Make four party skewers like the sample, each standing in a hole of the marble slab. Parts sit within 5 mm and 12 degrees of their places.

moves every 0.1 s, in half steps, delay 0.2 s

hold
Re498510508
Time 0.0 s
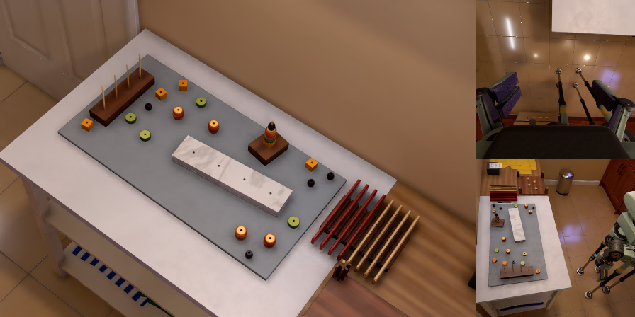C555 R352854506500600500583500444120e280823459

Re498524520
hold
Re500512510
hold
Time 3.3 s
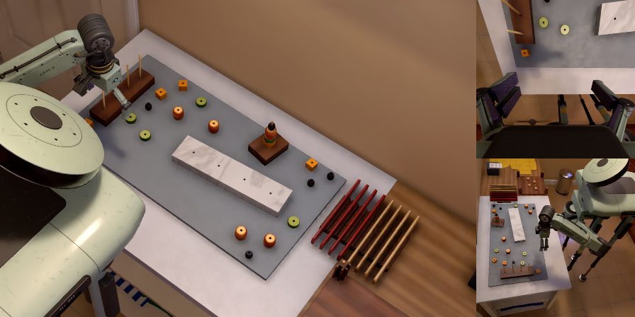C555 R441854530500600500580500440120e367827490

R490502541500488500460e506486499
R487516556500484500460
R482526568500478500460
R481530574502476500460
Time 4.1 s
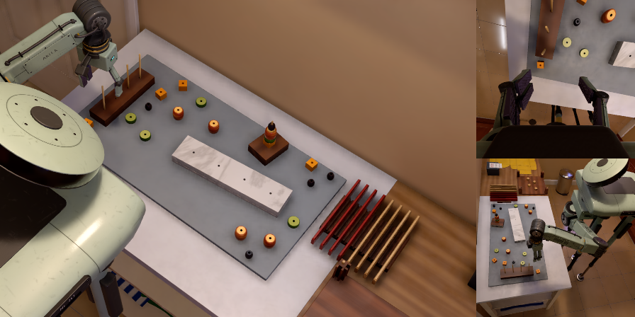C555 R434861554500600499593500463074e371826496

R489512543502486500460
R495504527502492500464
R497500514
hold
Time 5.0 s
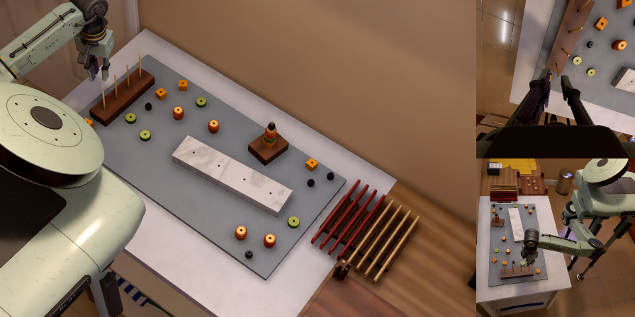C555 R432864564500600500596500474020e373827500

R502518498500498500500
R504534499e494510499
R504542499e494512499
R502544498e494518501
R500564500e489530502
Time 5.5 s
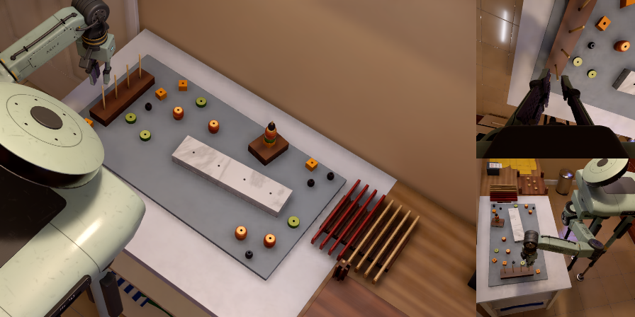C555 R433870564500600500597500474020e373829500

R498578502e485538501
R498568502e488534500
R498544500e492522498
R498520498e496512499
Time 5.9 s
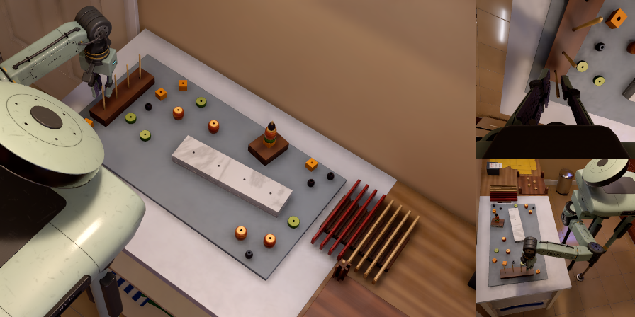C555 R432884564500600500597500474020e370836500

R500506500e500500500
hold
hold
R500500500500500500480
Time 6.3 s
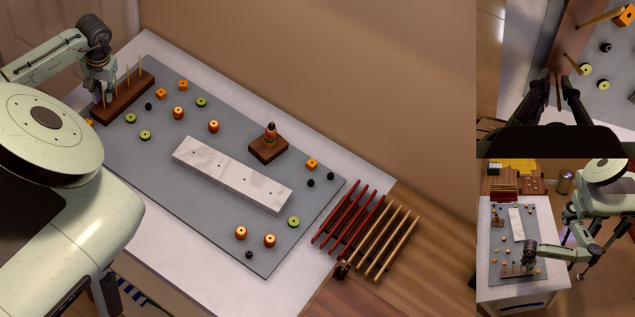C555 R432887564500600500597500474020e370837500

hold
hold
hold
hold
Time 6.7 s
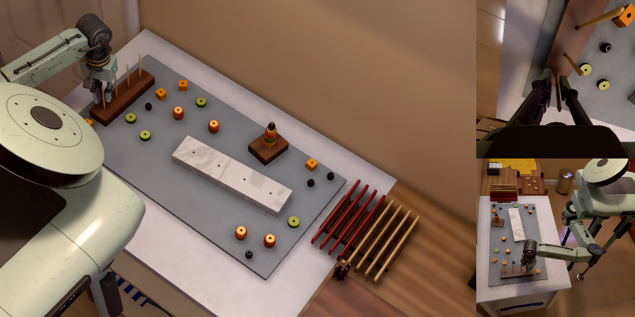C555 R432887564500600500597500474007e370837500

hold
hold
hold
R500496500
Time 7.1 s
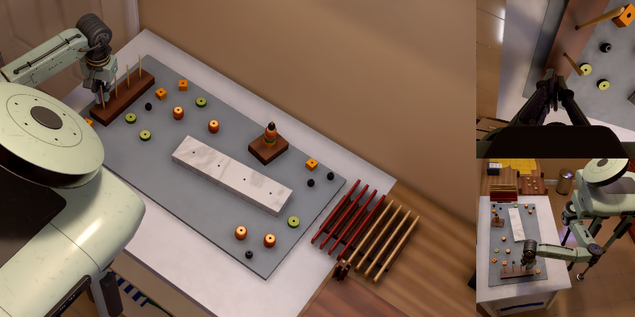C555 R432887564500600500597500474004e370837500

R500484500
R502470498
R514456493
R530450484
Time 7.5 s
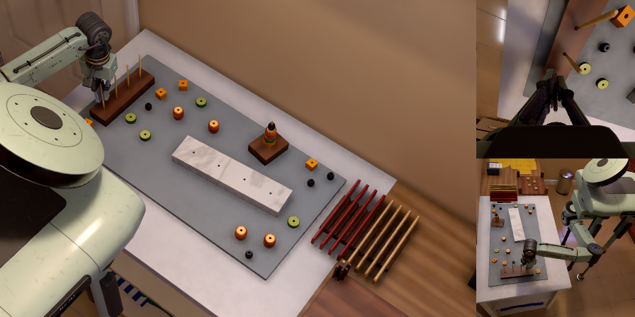C555 R433884564500600500597500474004e370835500

R558458467e520468512
R581476453e527470520
R594488445e530474524
R594494447e535478529
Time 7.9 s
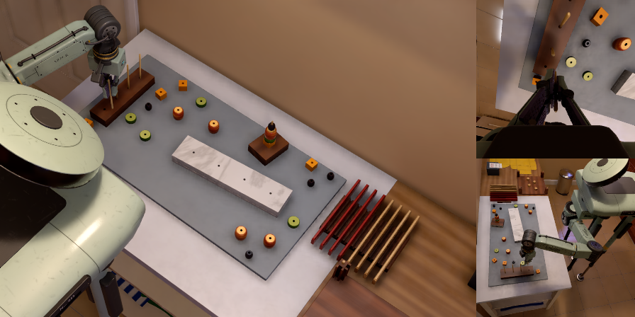C555 R444875558499600500597501475004e374829503

R596496446498500498500e540476533
R594500447e544478535
R594502445e549500549
R594504445e556512556
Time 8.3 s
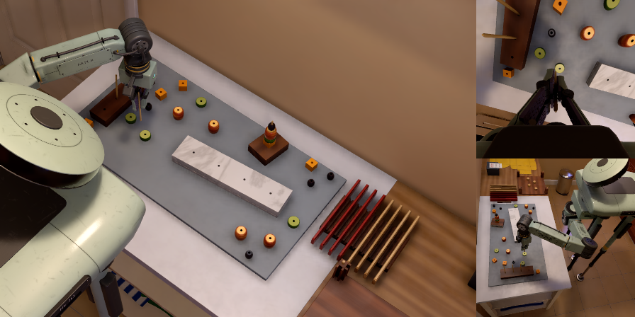C555 R465874546500600500597500475004e383824510

R594504447
R596504446e573502553
R594504445e579512554
R594506447
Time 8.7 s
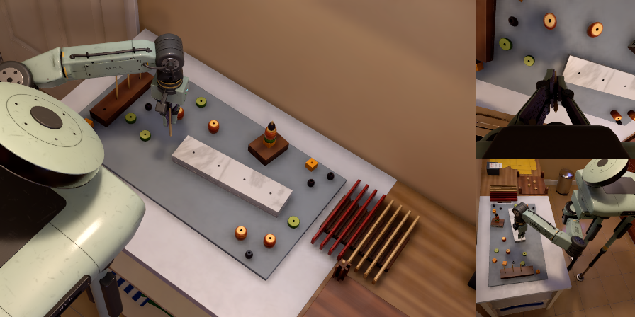C555 R485875535500600500597500475004e397824521

R594506445
R592506447e596510542
R594506447e600514538
R594506447e602498522
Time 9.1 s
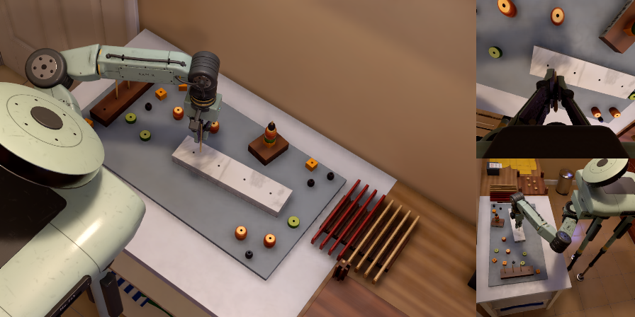C555 R506876523499600500597501475004e417825531

R594506447e604492512
R594504445e613516514
R594504447e608520509
R594506445e607508497
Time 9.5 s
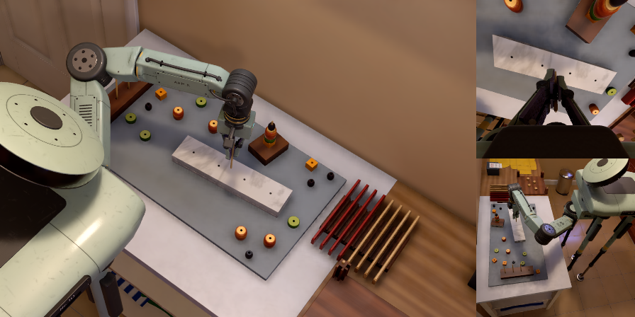C555 R526877512499600500597501475004e440826536

R581504453e590496487
R565500462e570494485
R546500474
R527500487
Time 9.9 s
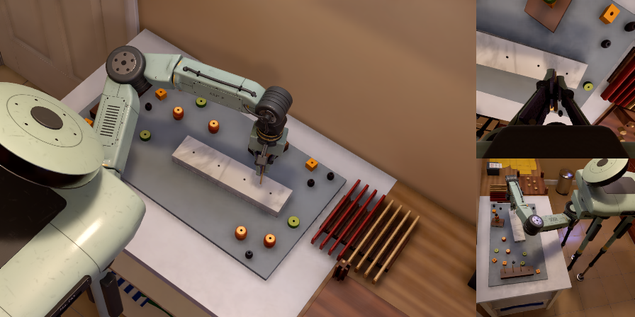C555 R544878502499600500597501475004e461826534

R511500494
hold
R500500500
hold
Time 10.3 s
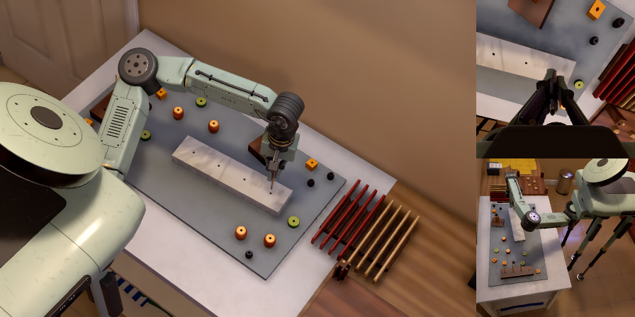C555 R548878500500600500597500475004e464826533

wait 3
R500502500
R498506498
R499510496
R499510494
R499510494
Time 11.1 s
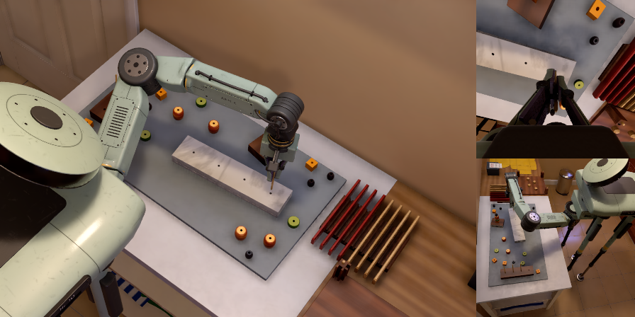C555 R548879500500600500597500475004e464827533

R500512498
R500512500
R500512500
R500510500
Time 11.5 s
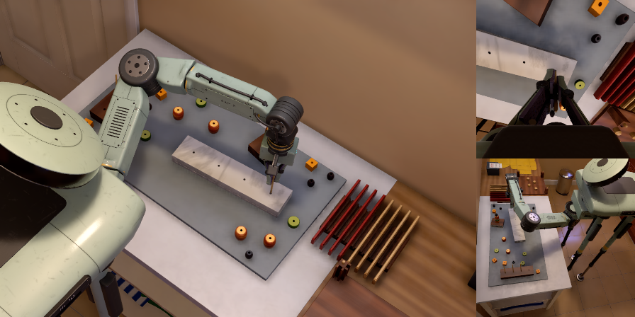C555 R548882499500600500597500475004e465828534

R500510500
R500512500
R500512500
R500512500
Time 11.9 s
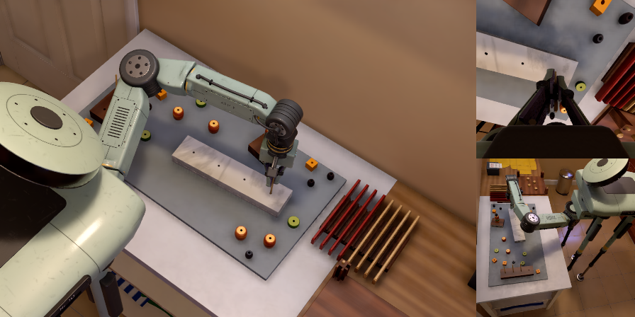C555 R548884499500600500597500475004e465829534

R500512500
R500510500
hold
hold
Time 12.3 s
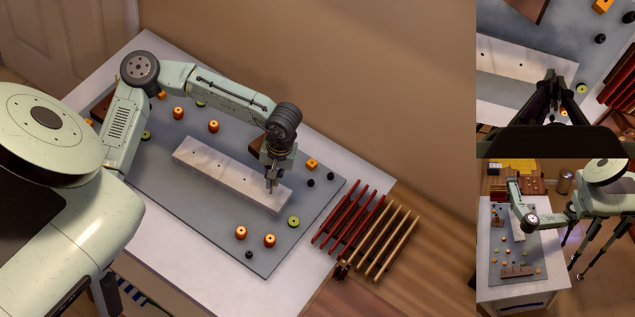C555 R548887499500600500597500475004e465830535

hold
R500500500500500500514
R500500500500500500512
hold
hold
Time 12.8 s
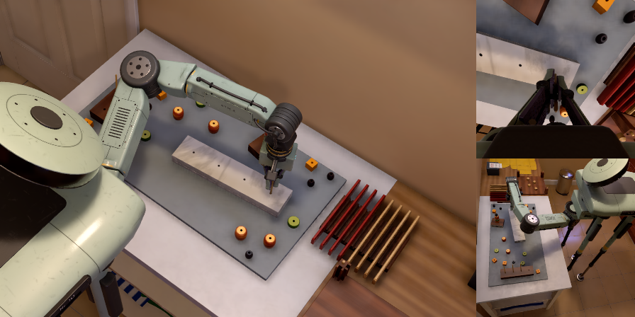C555 R548887499500600500597500475007e465830535

hold
hold
R500490500
R500474500e499482494
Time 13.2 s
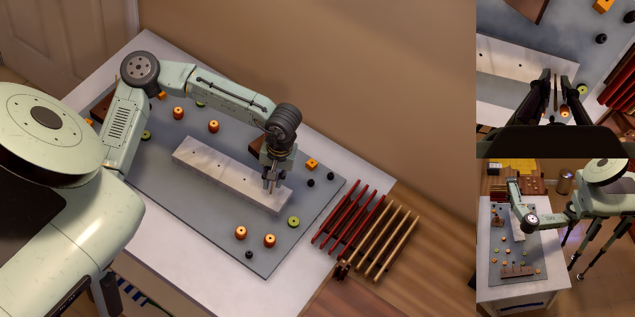C555 R548887499500600500597500475018e465830535

R500452500e498472489
R500430500e498466487
R498414502e497462485
R491404506e493460484
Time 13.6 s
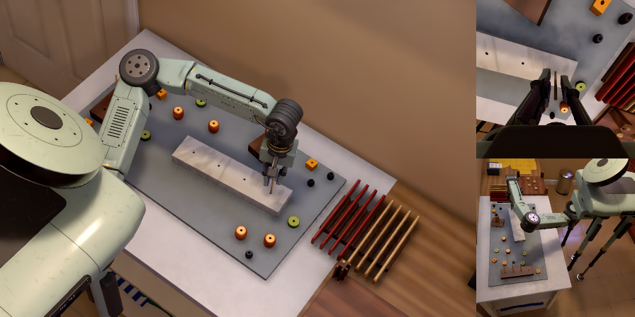C555 R548879499500600500597500475018e464825533

R469416522500500500503e469470494
R438448545e435486508
R419480559e413504517
R409496566500500502500e403514517
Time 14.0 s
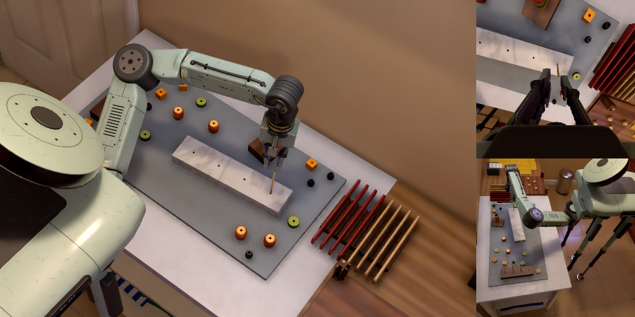C555 R543861502501600500597499474021e457819532

R407502565e404520513
R410506564e407526508
R411508566e407528504
R411510566e409528498
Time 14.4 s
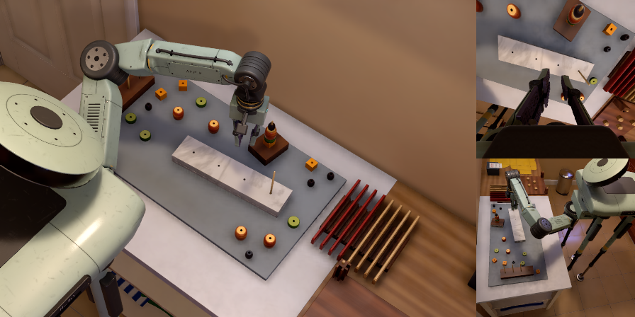C555 R524860516501600500597499474021e435823534

R410510564e408522490
R407510565e403504475
R410510564e410502470
R412510564e418512471
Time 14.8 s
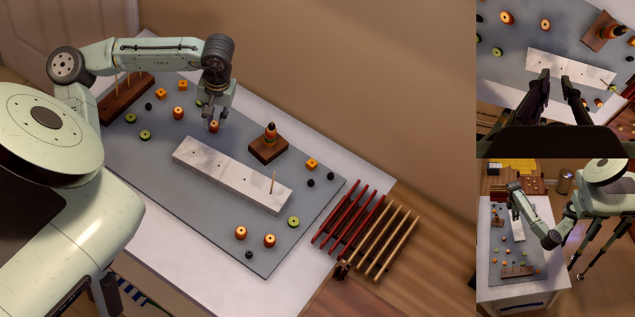C555 R504862529501600500597499474021e415828532

R412512564e422500462
R409512566e427498459
R410510564e436504463
R410510564e441498460
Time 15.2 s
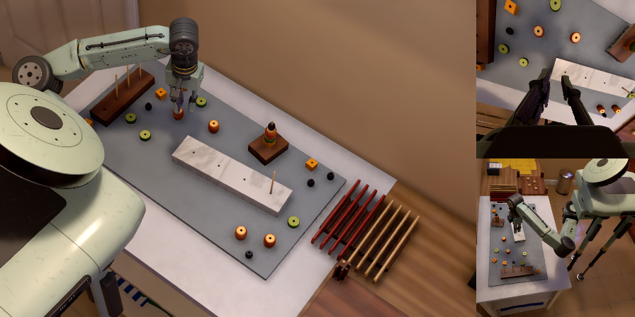C555 R485864543501600500597499474021e398829524

R412510564e449496461
R412510564e457508469
R412510564e464518476
R412508564e471502474
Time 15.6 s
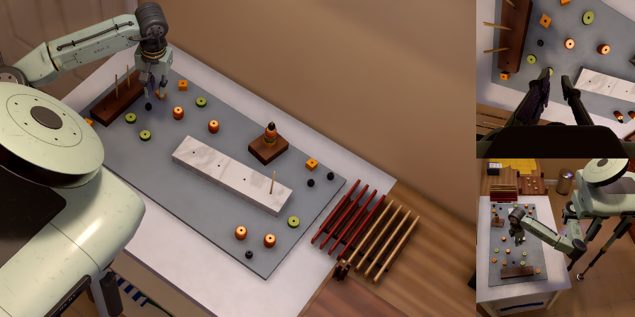C555 R465866557501600500597499474021e386830516

R417506559e476482469
R429504551e484488478
R447502538
R466500526
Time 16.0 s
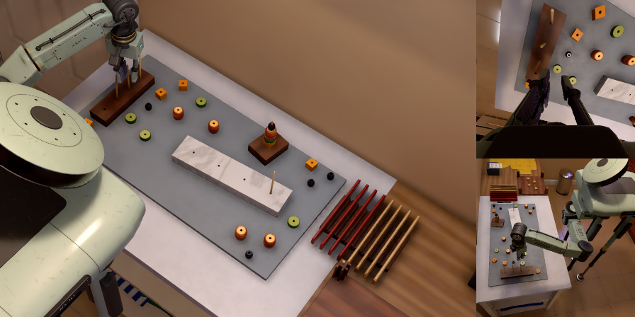C555 R446868569500600499597499474021e381829511

R483500513
hold
hold
hold
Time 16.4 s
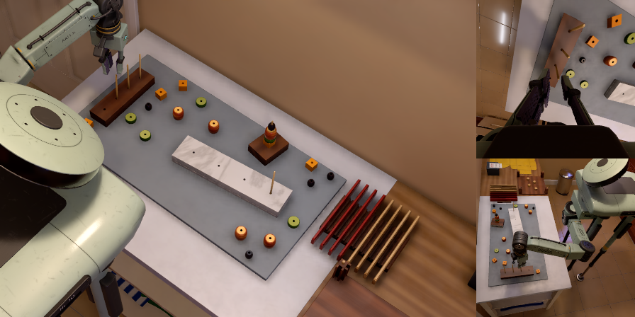C555 R440868574500600500597500474021e380830510

hold
hold
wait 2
R504516499
R508538500
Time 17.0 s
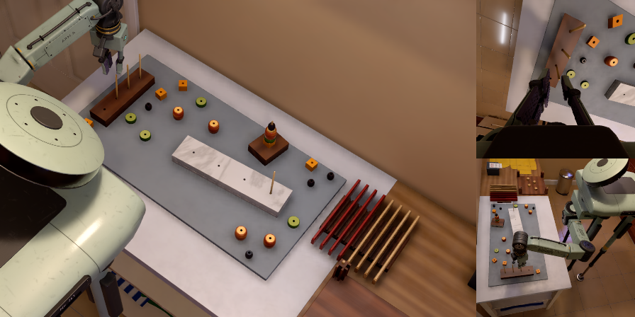C555 R440868574500600500597500474021e380830510

R504566501e489528502
R498580500e486534499
R496568499e486532497
R498546500
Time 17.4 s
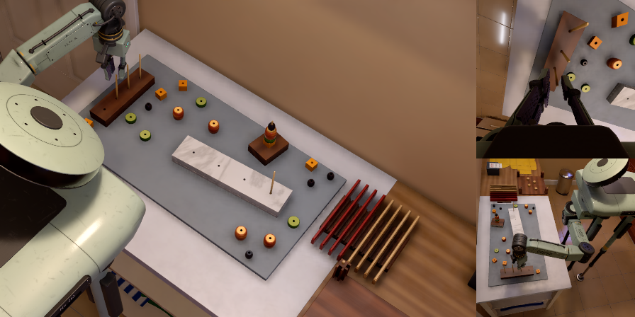C555 R441878574500600500597500474021e378836511

R500520500
R500506500
hold
hold
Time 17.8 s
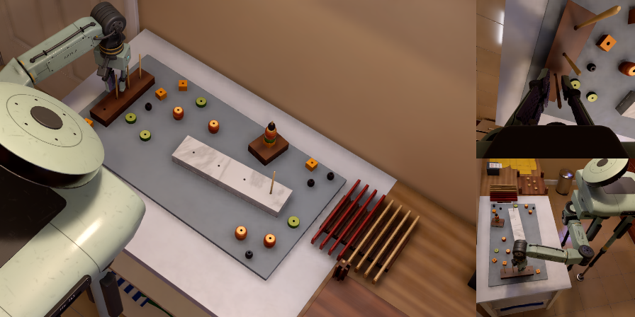C555 R440887574500600500597500474021e377839511

R500500500500500500479
hold
hold
hold
hold
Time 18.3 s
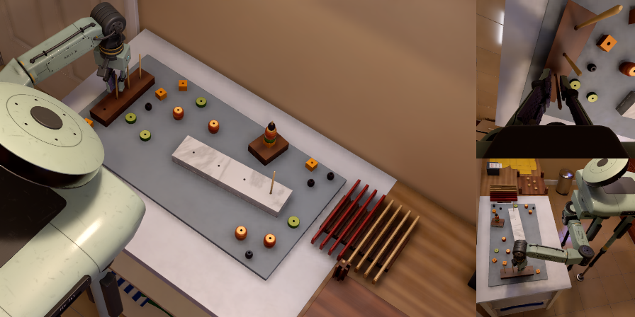C555 R440887574500600500597500474008e377839511

hold
hold
hold
R500492500
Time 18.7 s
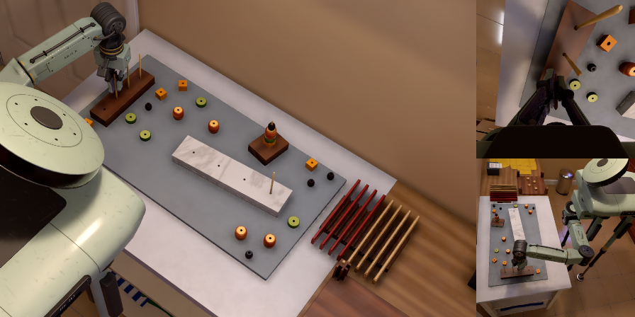C555 R440887574500600500597500474004e377839511

R500478500
R507460495
R521448486
R543452470e516466503
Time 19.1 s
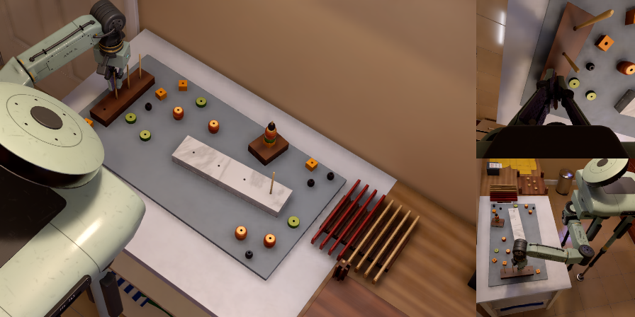C555 R441882574500600500597500475004e378837511

R567466452e521468508
R583482439e524478515
R593492435e529482520
R591498434e534482523
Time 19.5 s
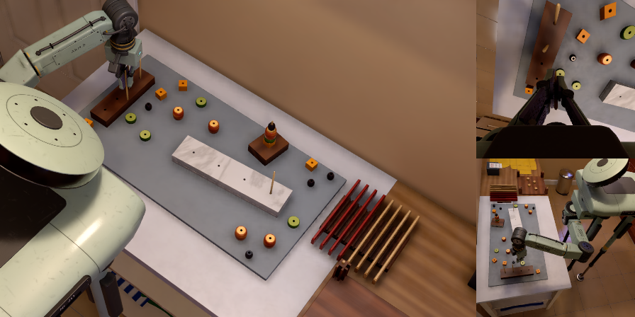C555 R454874565500600500597501474004e382831513

R591500434e538482524
R591502434e544482527
R590504436e551484531
R590506436e555482529
